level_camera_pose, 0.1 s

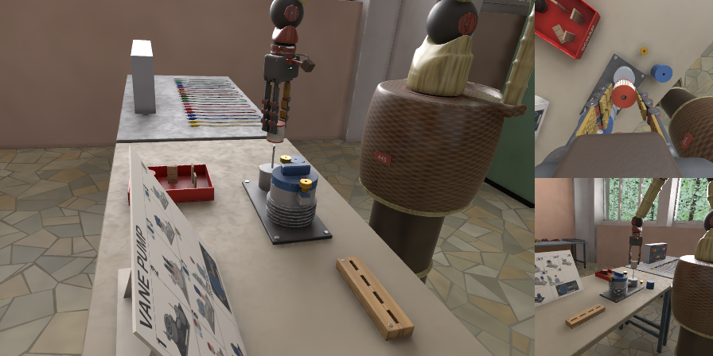R 48 310 1005, -1 100 0, 62 1 79, 45. Base. Camera 515, 3 43 90, 100 -7 0
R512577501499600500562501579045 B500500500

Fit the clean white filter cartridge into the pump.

R512580501499600500562500579041
